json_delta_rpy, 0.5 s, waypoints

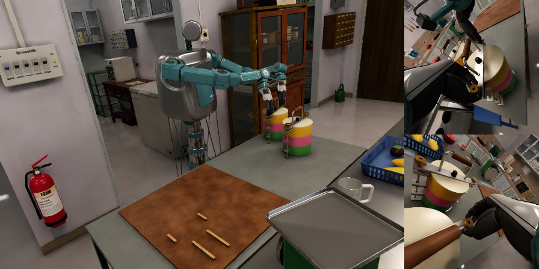R 544 -16 202, 0 0 -100, 44 -90 0, 20, tips 16 29 124, 24 64 125, 6 64 125. L 565 182 202, 0 0 -100, -44 90 0, 20, tips 16 -28 125, 24 -62 125, 7 -63 125. Base. Camera 985 -1461 714, -50 78 -38, 86 49 -11

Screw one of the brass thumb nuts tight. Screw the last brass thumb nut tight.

{"right": {"position": {"x": 1.2, "y": -1.3, "z": 0.0}, "rotation": {"roll": 0.0, "pitch": 0.2, "yaw": 53.9}, "grip": 0.25, "thumb": {"thumb_x": -1.1, "thumb_y": -1.4, "thumb_z": 0.0}, "index": {"index_x": 0.0, "index_y": 1.9, "index_z": 0.0}, "middle": {"middle_x": 0.0, "middle_y": 2.0, "middle_z": 0.0}}, "left": {"position": {"x": 0.6, "y": -0.2, "z": -0.5}, "rotation": {"roll": 0.1, "pitch": 0.0, "yaw": 53.8}, "grip": 0.30, "thumb": {"thumb_x": -0.1, "thumb_y": 3.4, "thumb_z": 0.1}, "index": {"index_x": 0.2, "index_y": -5.5, "index_z": 0.1}, "middle": {"middle_x": 0.0, "middle_y": -4.7, "middle_z": 0.0}}, "base": {"forward": 0.1, "left": 0.0, "turn_left": 0.0}}
